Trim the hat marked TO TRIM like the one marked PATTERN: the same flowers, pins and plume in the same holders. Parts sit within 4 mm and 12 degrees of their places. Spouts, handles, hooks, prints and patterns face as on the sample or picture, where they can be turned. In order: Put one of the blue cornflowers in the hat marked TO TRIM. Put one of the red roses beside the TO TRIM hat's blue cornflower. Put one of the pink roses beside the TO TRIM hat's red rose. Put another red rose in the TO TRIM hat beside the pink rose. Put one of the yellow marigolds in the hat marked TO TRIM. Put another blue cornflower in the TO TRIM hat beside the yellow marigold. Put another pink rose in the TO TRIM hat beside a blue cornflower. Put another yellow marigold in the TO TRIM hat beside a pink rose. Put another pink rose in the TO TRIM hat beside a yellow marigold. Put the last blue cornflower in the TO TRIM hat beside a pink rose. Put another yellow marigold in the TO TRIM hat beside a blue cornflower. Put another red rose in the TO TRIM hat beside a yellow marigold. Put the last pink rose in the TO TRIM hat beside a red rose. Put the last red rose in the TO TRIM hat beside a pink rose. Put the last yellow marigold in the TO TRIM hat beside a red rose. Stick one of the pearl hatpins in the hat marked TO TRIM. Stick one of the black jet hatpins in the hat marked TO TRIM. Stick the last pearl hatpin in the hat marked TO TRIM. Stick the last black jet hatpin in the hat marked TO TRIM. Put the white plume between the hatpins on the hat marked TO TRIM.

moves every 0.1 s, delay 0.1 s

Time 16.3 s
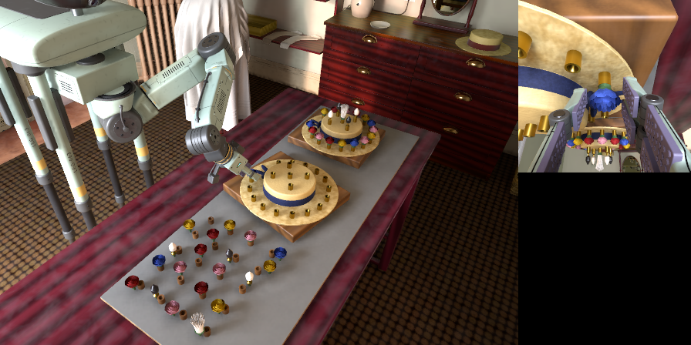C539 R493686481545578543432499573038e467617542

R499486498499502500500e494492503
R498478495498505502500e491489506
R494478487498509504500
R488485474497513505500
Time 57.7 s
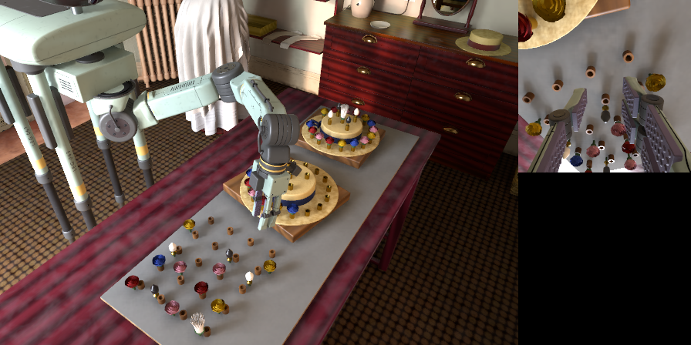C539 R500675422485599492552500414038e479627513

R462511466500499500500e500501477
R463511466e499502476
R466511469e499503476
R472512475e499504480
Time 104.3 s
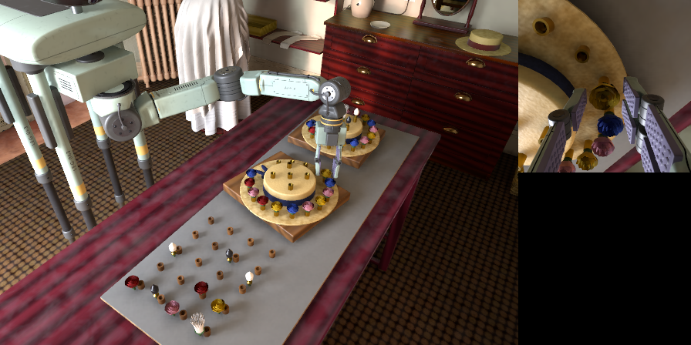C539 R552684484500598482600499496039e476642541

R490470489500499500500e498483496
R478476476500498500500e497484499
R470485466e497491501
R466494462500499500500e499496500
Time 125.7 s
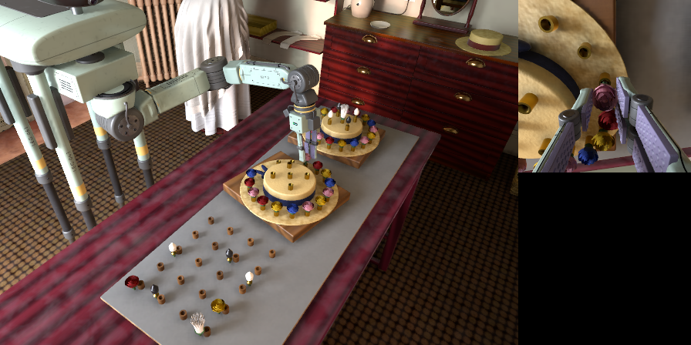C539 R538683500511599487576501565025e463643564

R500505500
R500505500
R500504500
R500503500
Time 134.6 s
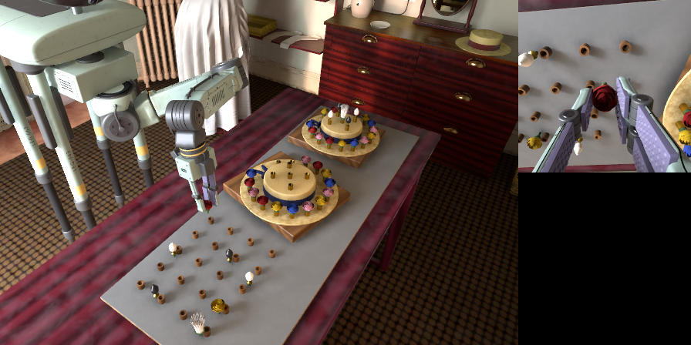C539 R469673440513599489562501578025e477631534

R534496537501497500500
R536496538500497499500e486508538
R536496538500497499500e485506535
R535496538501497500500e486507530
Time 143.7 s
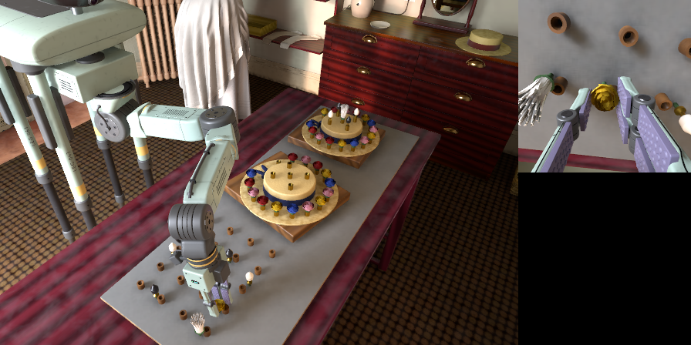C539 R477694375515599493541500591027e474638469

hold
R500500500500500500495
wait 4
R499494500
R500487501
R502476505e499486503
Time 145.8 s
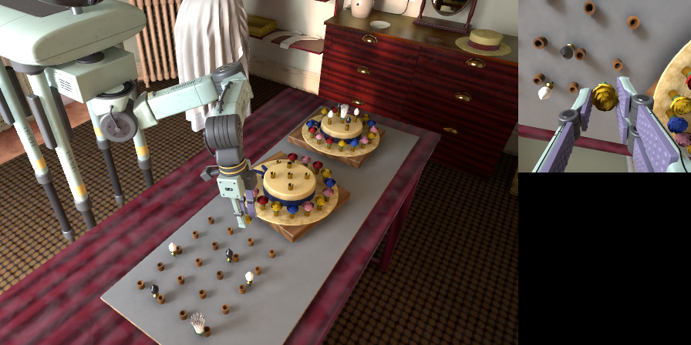C539 R492673424516599494531500595025e479627517

R516494551501497500500e490501545
R516494551501497500500e488502543
R517494551501496500500e486503542
R517494551500496501500e484504540
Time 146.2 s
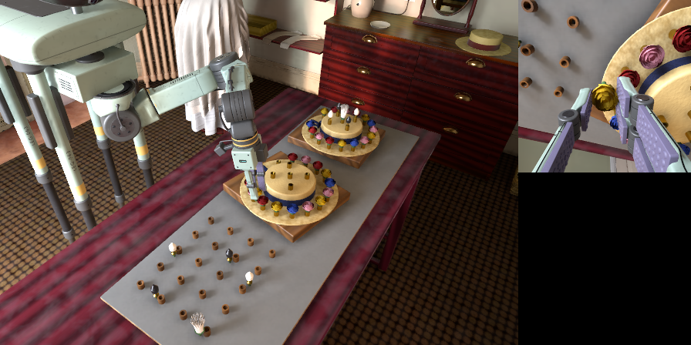C539 R499670447517598495526500597025e475628538

R517494551500497500500e482504538
R516494550501497500500e482504535
R516494550501497500500e481504532
R517494552501496500500e480505531
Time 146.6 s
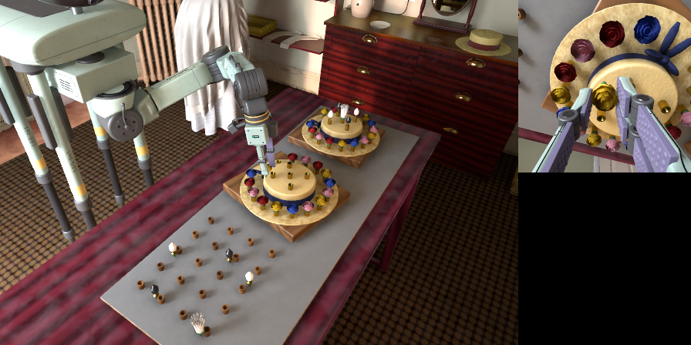C539 R506667469517599496521500598025e467630554

R516496552500496500500e479505529
R515501549500497500500e479503526
R515507546501497500500e476495524
R512514535501497500500e481497518
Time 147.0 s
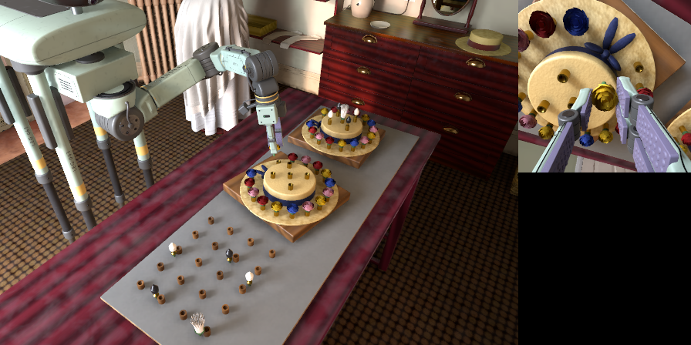C539 R513666495517599497516501599025e454632570

R507519522500497500500e489507513
R504519511e495509508
R502513504500499500500
R500506501
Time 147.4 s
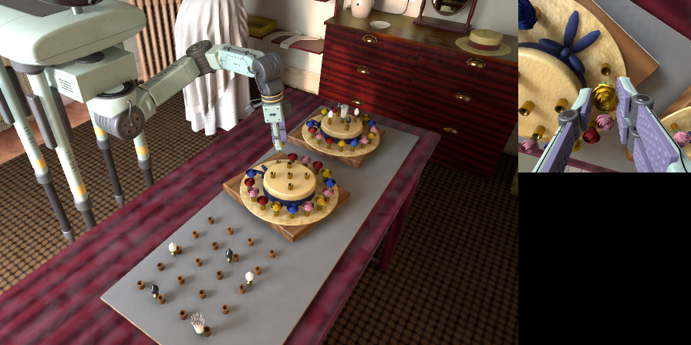C539 R516674504516599498512500599025e451634574

hold
hold
hold
R500506499502499498500
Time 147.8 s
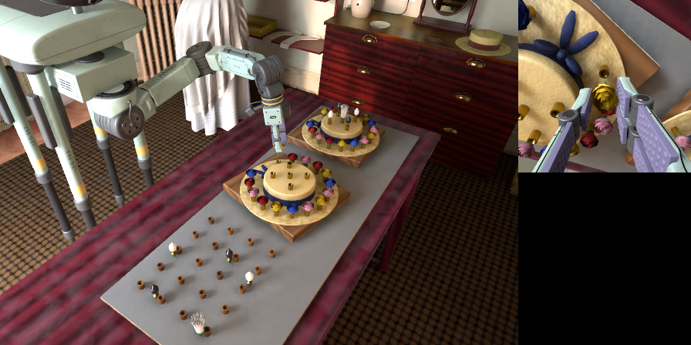C539 R516675504516599498512500599025e451635574

R500512499503499497500
R500515499
R500513500
R500510500
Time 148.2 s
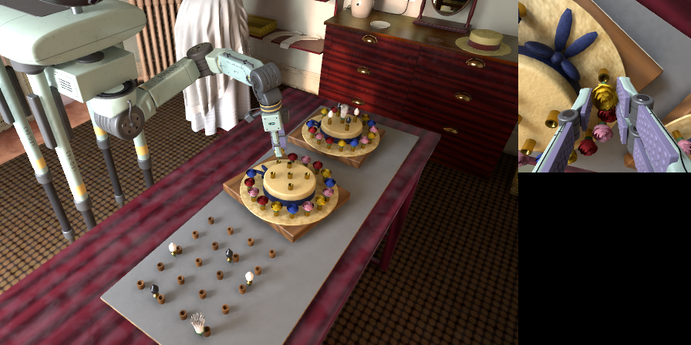C539 R516679503519598501511497599025e451636574

R500508500
R500507500
R500507500
R500506500
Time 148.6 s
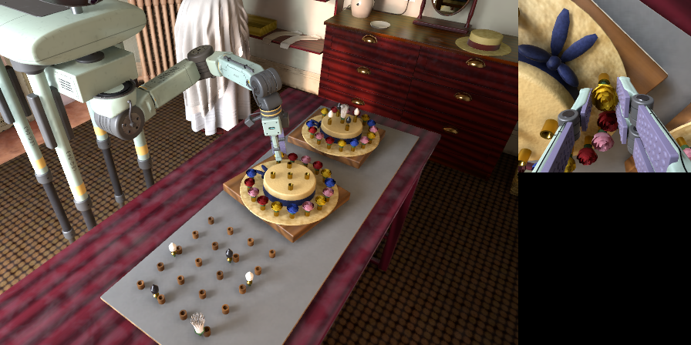C539 R516683503519598500511497599025e452638575

R500505500
R500503500
R500502500
hold
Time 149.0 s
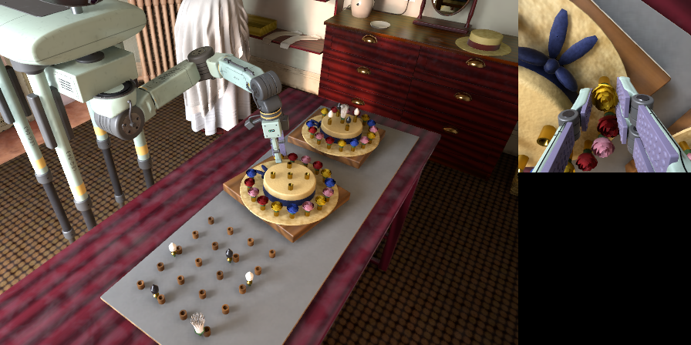C539 R516685503519598500511497599025e452639575

R500501500
hold
hold
R500501500500500500513
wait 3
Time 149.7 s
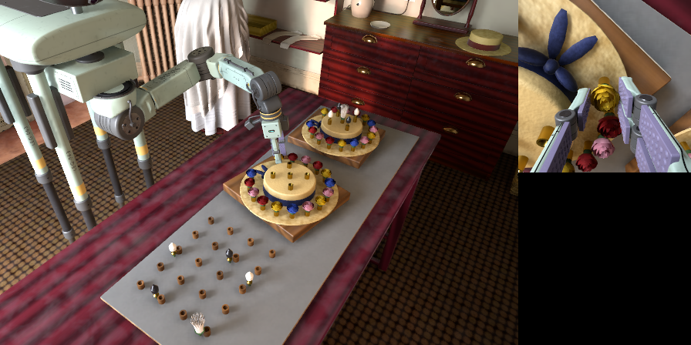C539 R516685503519598501511497599033e452639575

hold
hold
R499498500
R499492500e498493500
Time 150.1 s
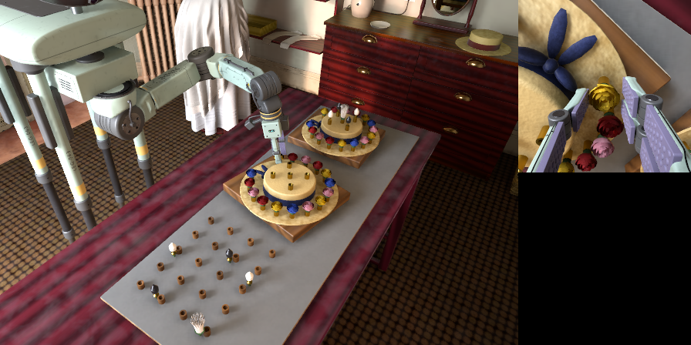C539 R516685503519598500511498599038e452639575

R499483497e500488497
R499473493500501500500e503485493
R496472481e509484487
R493479464e516485479
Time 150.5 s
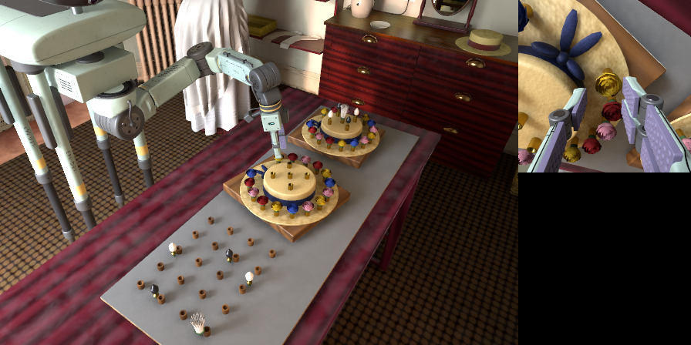C539 R515675499519598500512498599038e453633572

R491489453500501501493e522487472
R489497449e523491470
R489500448499501500500e523493468
R489502449499501500500e521494467
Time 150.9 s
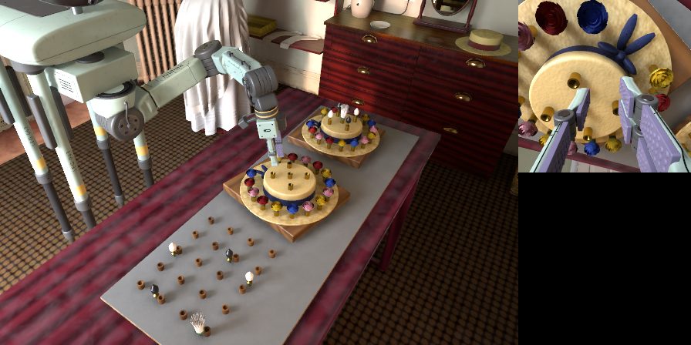C539 R511672478518598500513498599031e463629559

R489503449499502500500e520493464
R489503449
R490503450499501500500
R490503450
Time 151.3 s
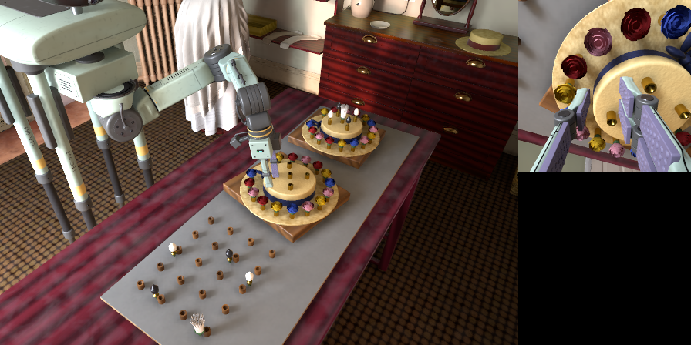C539 R507673458518598499515498599031e470627547

R489503448499501500500e514496456
R489503449500502500500e511495455
R489503449e510499454
R489503449499501501500e508501453
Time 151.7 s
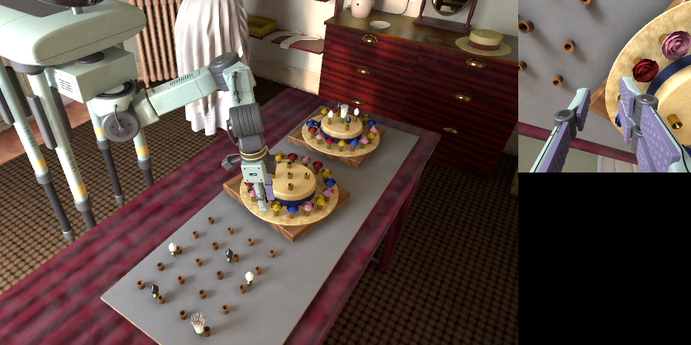C539 R503675436518598499517498599031e477625528

R489503449e505501454
R489503449499501500500e502501454
R489503449e499502453
R490505451499502500500e497504455
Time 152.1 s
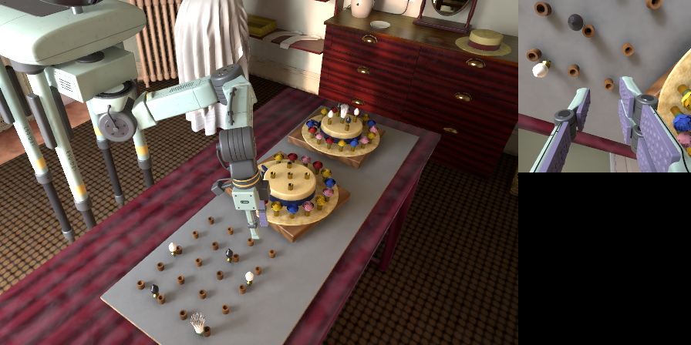C539 R498676411517599498518499598031e479626501

R491506457e496505461
R493508465
R495509475499501499500
R497509486
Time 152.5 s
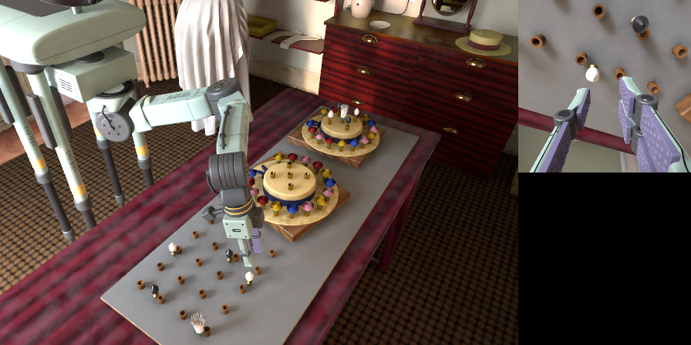C539 R495679396516599498519499598031e478628488

R499506495
R500503499
hold
R500500500
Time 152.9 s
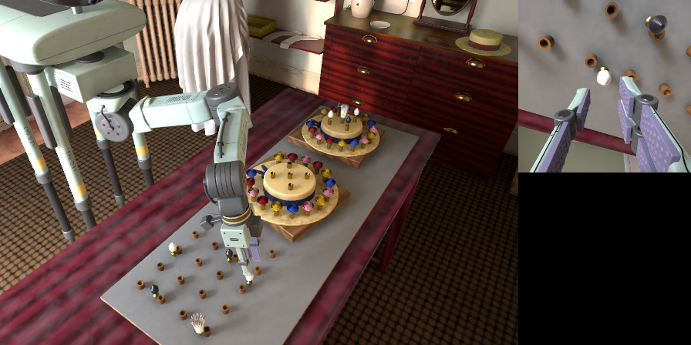C539 R494681393517598497520500598031e478630485

hold
R500502500
R499505500
R499510500
R500514500
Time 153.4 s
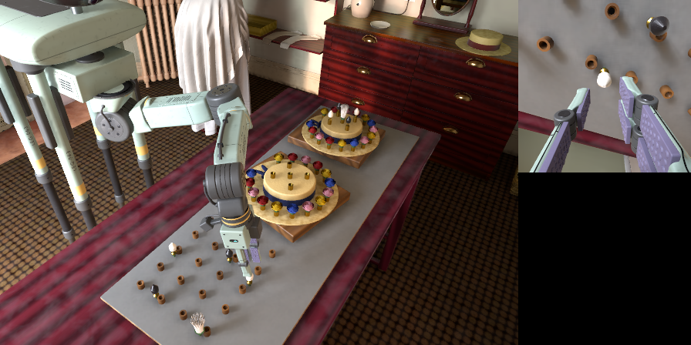C539 R494683393517598497520500598031e478630485

R501517500
R500518500e502507501
R500516500e501504500
R500512500
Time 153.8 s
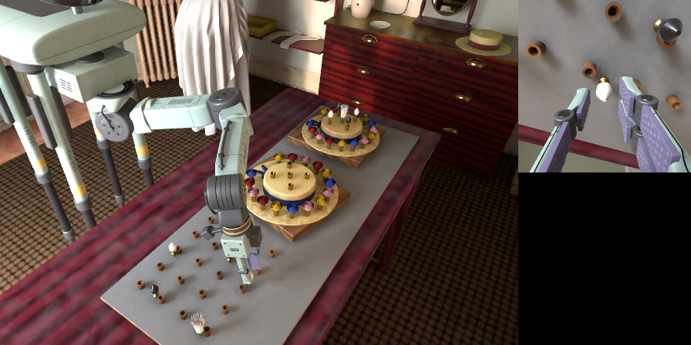C539 R494691393517598497520500598031e479634486

R500507500
R500505500
hold
R500501500
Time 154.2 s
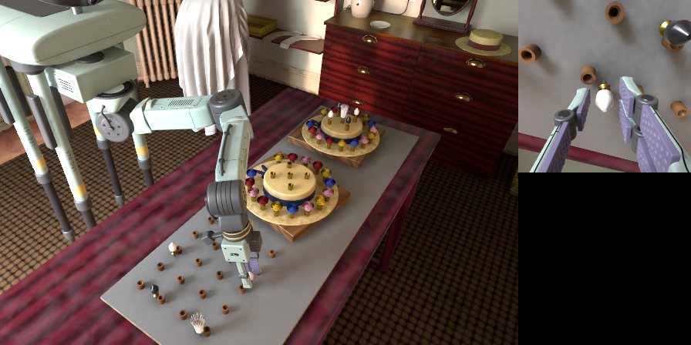C539 R494693393517598497520500598031e479635486

R500500500500500501482
hold
R500500500500500500500
hold
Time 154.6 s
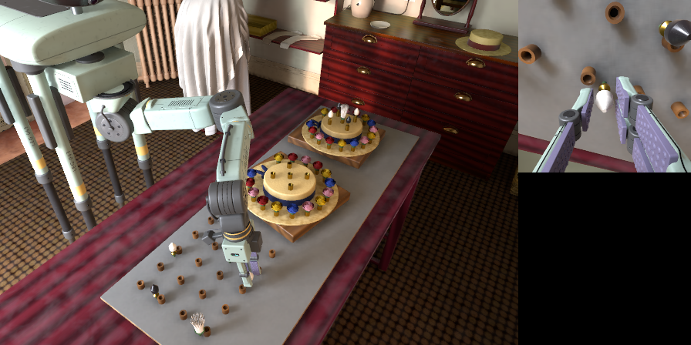C539 R494693393516599497520500598020e479635486

hold
hold
R500500500500500500496
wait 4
R500495500
R501488501
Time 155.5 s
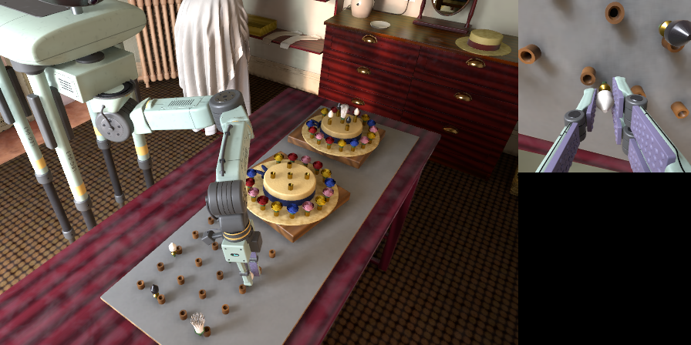C539 R494693393517599497520500598017e479635486

R504478506
R508471515
R514472527e501484526
R520477539e503487536
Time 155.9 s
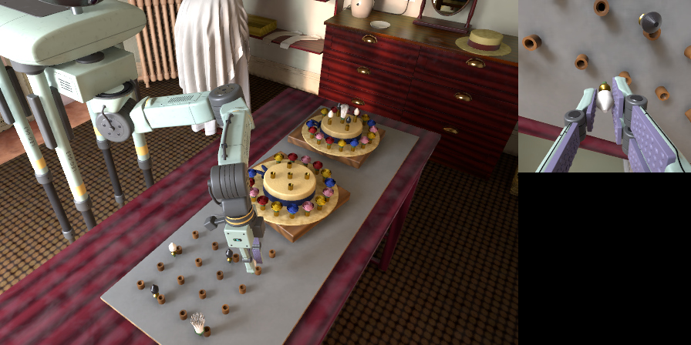C539 R497683398517599496520500598017e479632488

R523482543e503492539
R524486545e501493540
R524487545e499494539
R524487546e498496538
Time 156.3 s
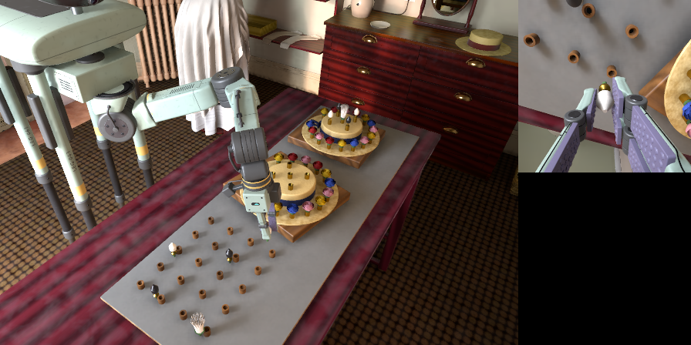C539 R506676417517599496520500598017e480627505

R525487546e497497537
R524488545e496498534
R524488545e494498533
R524488545e493498531
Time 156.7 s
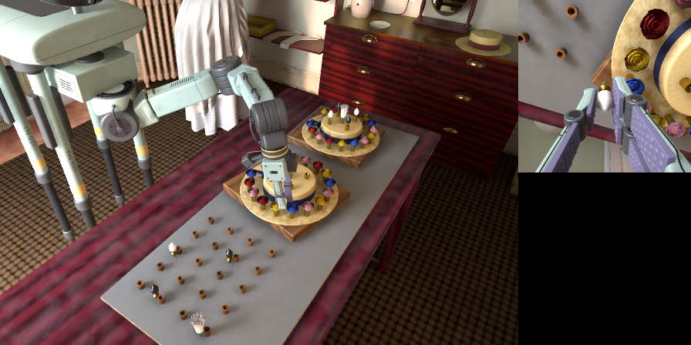C539 R517670437516599496520500598017e478626522

R524487546e492498530
R524488546e491498528
R524489543e491499524
R523490543e492500521
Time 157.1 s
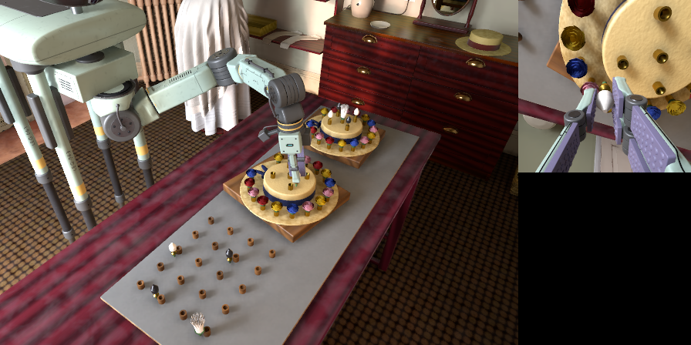C539 R527665457516599496520500598017e474625535

R519493537e494501517
R516496530e495501514
R511500519e496500509
R506504510e498502505
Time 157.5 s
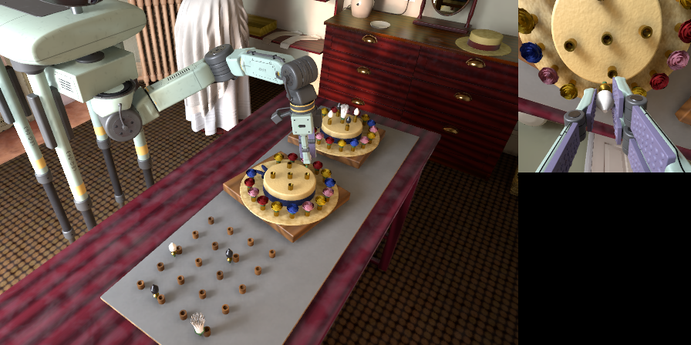C539 R535662473516599496520500598017e471625544

R502503504
hold
hold
hold
R500507500
